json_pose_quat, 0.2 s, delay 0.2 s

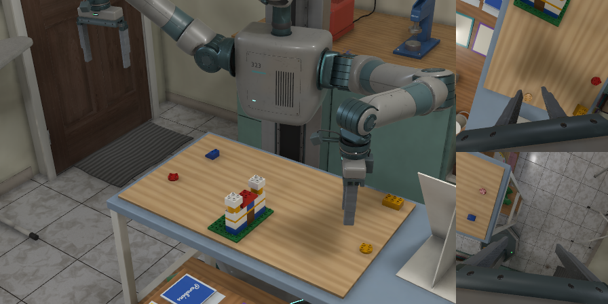R 420 -431 270, 0 0 -100, 0 -100 0, 128. L 684 397 104, 0 0 -100, -95 -31 0, 50. Base. Camera 1887 648 1009, -78 -36 -52, -41 91 -3
{"right": {"position": [0.420, -0.431, 0.270], "rotation": [0.001, -1.000, 0.000, 0.001], "gripper": 0.128}, "left": {"position": [0.684, 0.397, 0.104], "rotation": [0.002, 0.808, -0.589, 0.001], "gripper": 0.050}, "base": [0.000, 0.000, 0.000]}

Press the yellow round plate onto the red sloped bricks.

{"right": {"position": [0.421, -0.431, 0.270], "rotation": [0.001, -1.000, 0.000, 0.002]}, "left": {"position": [0.691, 0.449, 0.054], "rotation": [0.001, 0.714, -0.700, 0.000]}}
